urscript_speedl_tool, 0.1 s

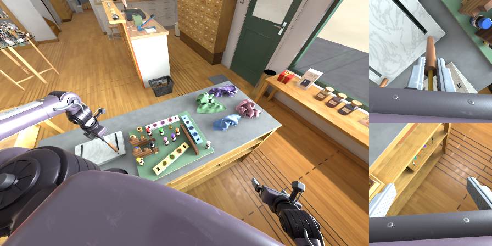R 370 600 107, 27 77 59, 91 0 -41, 110. L -436 594 341, 0 100 0, 92 0 -39, 17. Base. Camera 793, 0 79 61, 100 0 0

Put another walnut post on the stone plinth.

speedl(in_tool([0.000, 0.000, 0.000, 0.00, 0.00, 0.00]), a=5) # right
rq_move(0) # right
speedl(in_tool([-0.016, -0.006, -0.004, 0.00, 0.01, -0.08]), a=5) # left
rq_move(255) # left
set_base([0.000, 0.000, 0.00])
